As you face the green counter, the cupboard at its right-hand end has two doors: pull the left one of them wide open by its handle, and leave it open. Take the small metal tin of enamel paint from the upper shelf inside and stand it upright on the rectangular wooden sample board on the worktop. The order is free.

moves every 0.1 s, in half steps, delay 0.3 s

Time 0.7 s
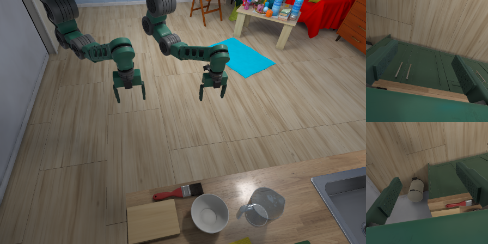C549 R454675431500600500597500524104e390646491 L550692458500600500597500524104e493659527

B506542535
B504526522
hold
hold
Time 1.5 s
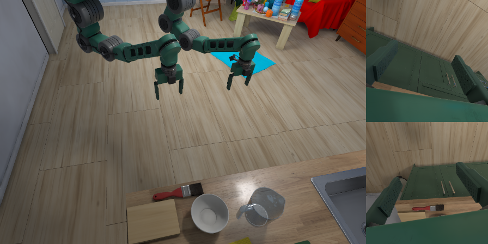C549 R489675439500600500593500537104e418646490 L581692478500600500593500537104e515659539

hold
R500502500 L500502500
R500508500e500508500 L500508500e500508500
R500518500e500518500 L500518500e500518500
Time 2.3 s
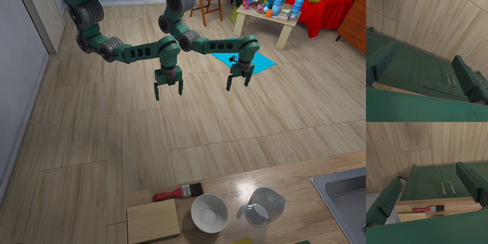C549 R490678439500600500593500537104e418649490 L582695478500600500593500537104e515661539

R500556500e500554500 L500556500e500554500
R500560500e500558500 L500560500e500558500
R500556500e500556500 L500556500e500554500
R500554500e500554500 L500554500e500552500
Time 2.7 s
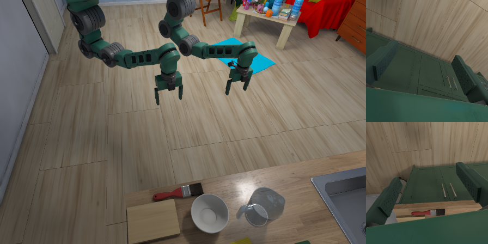C549 R490687439500600500593500537104e418658490 L582704478500600500593500537104e515670539

R500550500e500550500 L500550500e500550500
R500550500e500548500 L500550500e500550500
R500550500e500548500 L500548500e500550500
R500550500e500550500 L500550500e500550500
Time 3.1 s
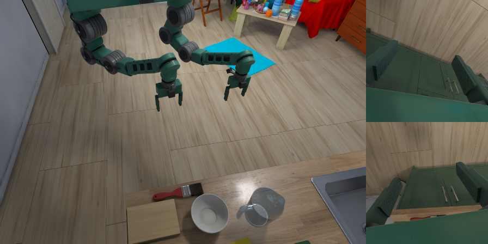C549 R490697439500600500593500537104e418668490 L582714478500600500593500537104e515680539

R500548500e500550500 L500548500e500550500
R500548500e500550500 L500550500e500550500
R500550500e500550500 L500550500e500550500
R500550500e500550500 L500550500e500550500
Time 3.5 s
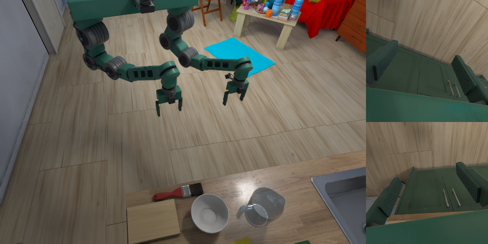C549 R490707439500600500593500537104e418677490 L582724478500600500593500537104e515690539

R500548500e500548500 L500548500e500548500
R500546500e500546500 L500546500e500546500
R500546500e500546500 L500544500e500544500
R500546500e500546500 L500546500e500546500
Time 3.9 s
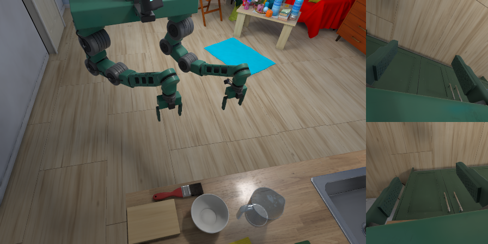C549 R490716439500600500593500537104e418687490 L582733478500600500593500537104e515699539

R500546500e500546500 L500546500e500546500
R500544500e500544500 L500546500e500546500
R500544500e500544500 L500542500e500544500
R500544500e500544500 L500542500e500544500
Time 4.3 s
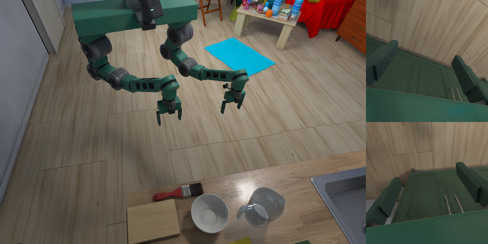C549 R490724439500600500593500537104e418695490 L582741478500600500593500537104e515707539

R500548500e500546500 L500546500e500546500
R500546500e500546500 L500546500e500546500
R500546500e500546500 L500548500e500546500
R500542500e500544500 L500544500e500544500
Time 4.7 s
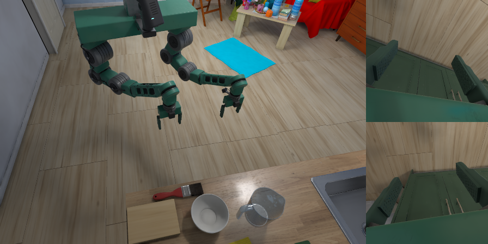C549 R490733439500600500593500537104e418703490 L582750478500600500593500537104e515716539

R500544500e500544500 L500546500e500544500
R500544500e500544500 L500544500e500544500
R500544500e500544500 L500544500e500544500
R500542500e500542500 L500542500e500544500
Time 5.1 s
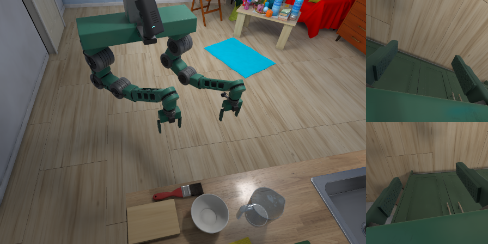C549 R490741439500600500593500537104e418712490 L582758478500600500593500537104e515724539

R500542500e500542500 L500540500e500542500
R500542500e500542500 L500540500e500542500
R500542500e500542500 L500542500e500542500
R500542500e500542500 L500542500e500542500
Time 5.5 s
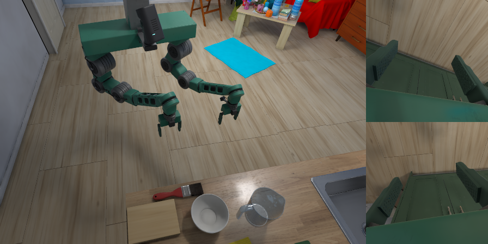C549 R490749439500600500593500537104e418720490 L582766478500600500593500537104e515732539

R500542500e500542500 L500542500e500540500
R500538500e500538500 L500536500e500538500
R500530500e503534499 L500530500e503534499
R500520500e503524499 L500520500e503526499
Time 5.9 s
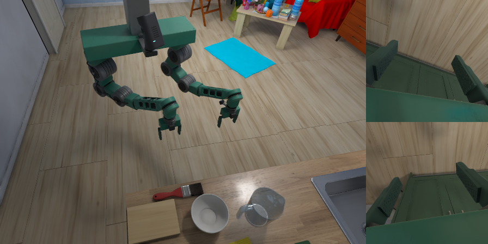C549 R490757439500600500593500537104e418728490 L582774478500600500593500537104e515740539

R500510500e503514499 L500512500e503516499
R500504500e500504500 Le500504500
Re500502500 L500502500e500502500
Le500498500
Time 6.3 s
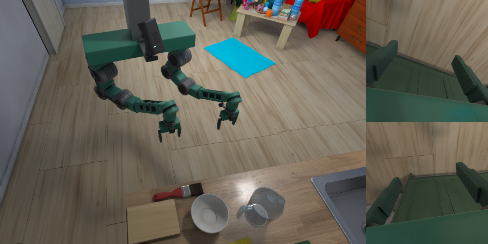C549 R490761439500600500593500537104e418733490 L582778478500600500593500537104e516745539

Re500502500 Le500502500
hold
R500504500501502498500 L501502498501500498460
R502514501509508492500 L500502494507504492460
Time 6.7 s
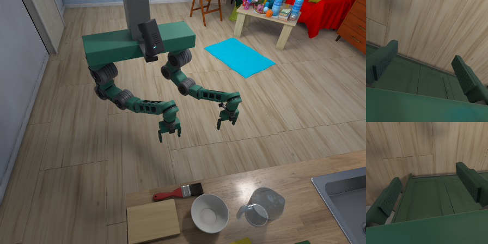C549 R490761439500600500593500537104e418733490 L582778478500600500593500537104e515745539

R506528502518518483500 L503502486514506484460
R508540501530528472500 L501504477521512473500
R511544497535534465500 L501502471526514466500
R511540491537538459500 L501502466530518461460
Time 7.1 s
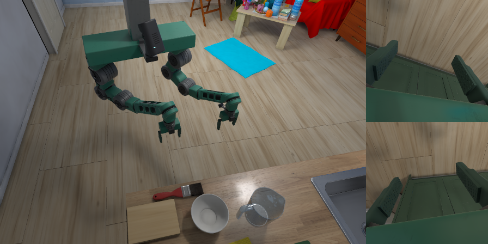C549 R490764439505600505595494532104e417734489 L582779478505600504594494535104e515746538

R513532485535542457500 L503500465531520458460
R513520475532544456500 L504498461529522457460
R509512465530546455500 L503494459529524457460
R504504455527546456500 L502492456528524459500
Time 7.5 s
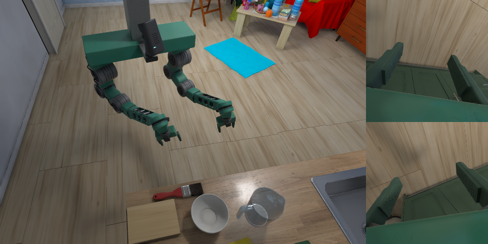C549 R493771438532592523594466505104e410741489 L582779472529594520592467522075e513746534

R499498447525548456500 L502490454528526459500
R491492438523550455500 L501490452527528458500
R483488431521550454500 L499488451526530460500
R472484425519552456500 L496486448526530460500e485506489
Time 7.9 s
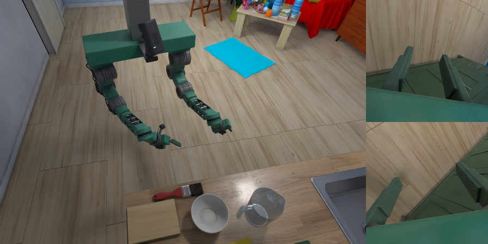C549 R494772430563574524577444470104e403748492 L583777464556577529581441499039e511748530

R464480418516552457500 L497486446526532460500
R451480412514554458500 L496486444525534462500
R440478408513556460500 L494486441525534464500
R425478410513556460500 L490486440525536464500
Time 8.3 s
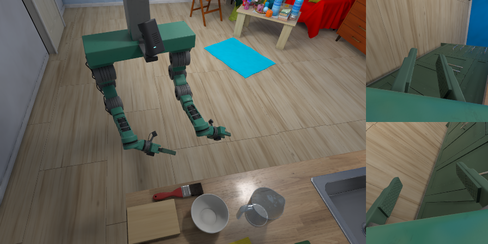C549 R489769416586550507544432442104e397752498 L582775454579555527561425474035e508749528

R414480410511556461500 L487486437522536465500
R399482410510558463500 L485488436524538466500
R387486414510560463500 L484488434523540468500
R375488418508562465500 L482490433523542468500
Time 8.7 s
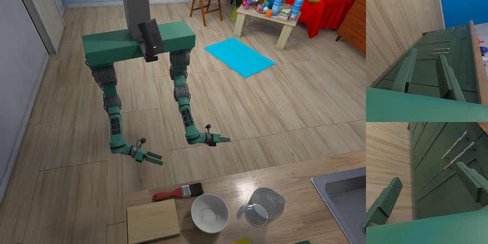C549 R476765399594527477502431427104e393755505 L581772443594531514534420450035e506752527

R365492425507562466500 L478490432523542470500
R351496434506562468500 L477492431523542470500
R342500443506562468500 L475494430524542472500
R336506456508562469500e506524551 L471496427524544472500e498506512
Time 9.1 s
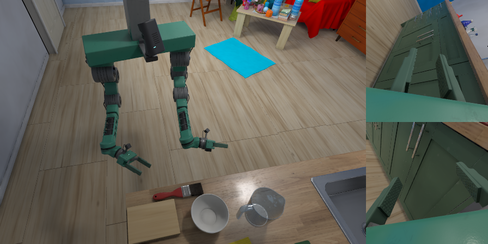C549 R453763384582509444459440431104e391757514 L578770430599510492502425434035e504755529

R334510468508562471500e510518547 L469496429525544475500
R333514482507562473500e512512546 L466500432525544475500e500498513
R332518493507560473500e515498543 L466498432525546477500
R329524506506560475500 L464506431527546477500
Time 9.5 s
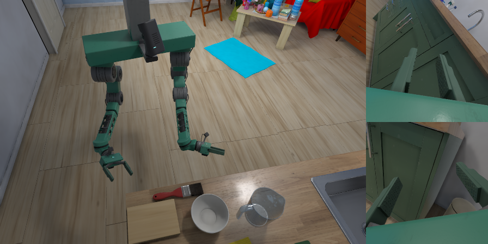C549 R423764375555499416425455452104e393760522 L572770417594496466471439426035e504756531

R334528518508560475500 L463506433526546479500
R336532532508560475500 L461506434528546480500
R340536544508558475500 L460508436527546482500
R344540556508558477500 L459510440529544482500
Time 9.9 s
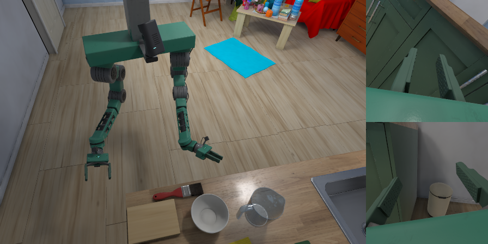C549 R391768376519497402406471483104e396760530 L565770404579491439442458430035e504756534

R349544568509558478500 L458514442529544482500
R355546580509558478500 L458514444529544482500
R365548590510558476500 L459516446528544484500
R381548593509554478500 L463514452528538486500
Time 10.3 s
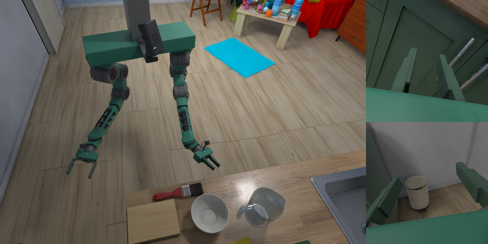C549 R362775385481503402403486518104e401759537 L557772392558496419420478444035e505756535

R399544589509548480500e525496521 L469512460525532489500
R421538579508540484500 L472510470520526490500
R441528563506532487500 L478510478515522492500
R468518540504520493500 L487508487
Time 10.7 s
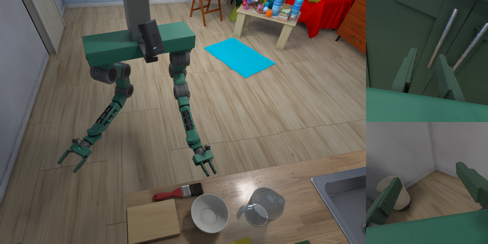C549 R338784403450514414413497550104e407757542 L550775383536507407407494464035e506751532

R487506515 L495504496504506499500
hold
hold
hold
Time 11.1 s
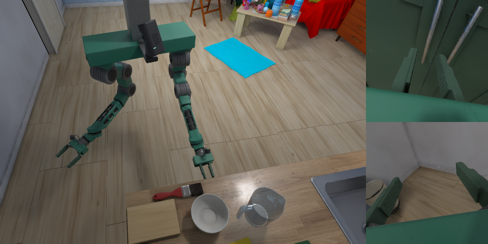C549 R331788412439519423422500562104e409757544 L547776380527513405404500473035e507747530

hold
L505500478
R500500500 L511498455
L516496432
L519494424
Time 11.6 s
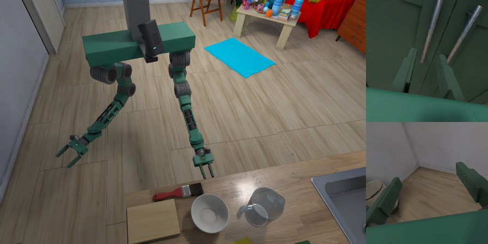C549 R331788411439519423422500562104e409757544 L547776380527513405404500473035e507746529

L519498430
L515500444500500500477
L512502458
L508502471
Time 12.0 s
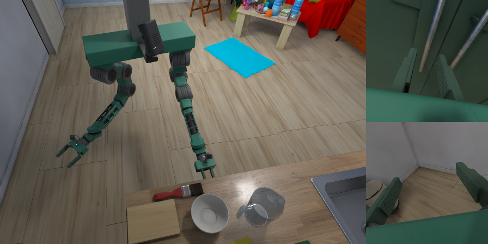C549 R331788411439519423422500562104e409757544 L550776368527513404404500473035e511746516

L506500483
hold
hold
L499500502502500501483
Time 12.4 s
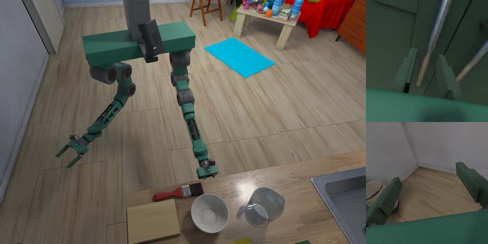C549 R331788411439519423422500562104e409757544 L552776360527513404404500473029e512746510

hold
hold
hold
L501500503
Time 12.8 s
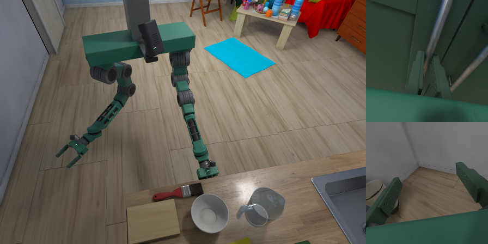C549 R331788411439519423422500562104e409757544 L552776360527513405404500473012e513745509

L500500513
L499500527
L498500544500502500500
L499500561500504500500
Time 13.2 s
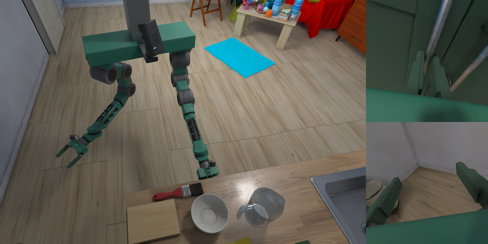C549 R331788411439519423422500562104e409757544 L552776360526513404404500473012e512745510

L501500580500506500500
L504500594500506500500
L513500608500506500500
L520502612500506500500
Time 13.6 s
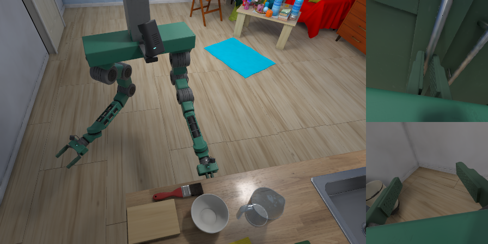C549 R331788411439519423422500562104e409757544 L552776369524513404403500476012e511746519

L529502617500508500500
L537502618500508500500
L546502616500508500500
L553502613500508500500
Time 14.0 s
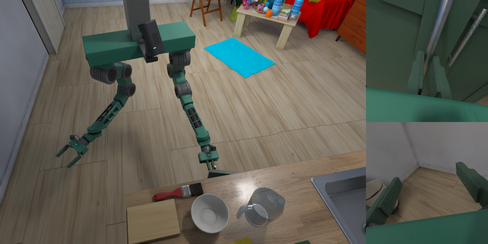C549 R331788411439519423422500562104e409757544 L554776390518513403402500482012e507750538

L563502609500508500500
L568502605500508500500
L577502599500508500500
L583502593500508500500
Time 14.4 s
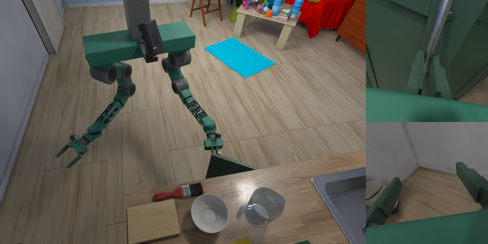C549 R331788411439519423422500562104e409757544 L563776412511513401401500489012e503752550

L591502589502508501500
L597502583502508501500
L603502576500508500500
L606502567500508500500
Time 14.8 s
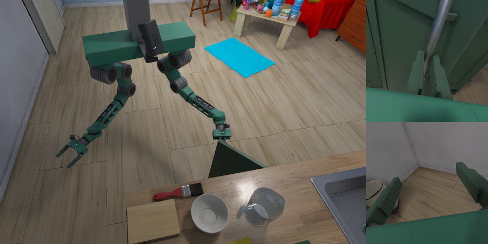C549 R331788411439519423421500562104e409757544 L577776430504513401400500496012e502753551

L611502560500508500500
L613502552502508501500
L610502543500508500500
L605502533500508500500
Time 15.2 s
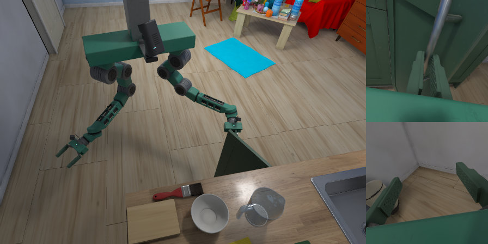C549 R331788411439519423421500562104e409757544 L596776443497513401400500503012e513753546

L591502524500506500500
L577502515502504501500
L560502509502502501500
L544502506500502500514
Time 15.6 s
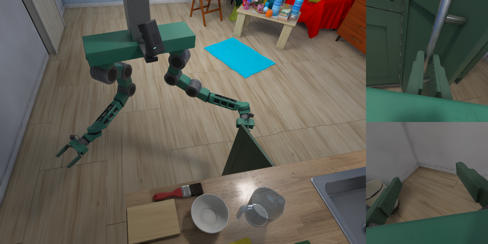C549 R331788411439519423421500562104e409757544 L615776451491512401400500509012e532751542

L525502502
L510502501
hold
hold
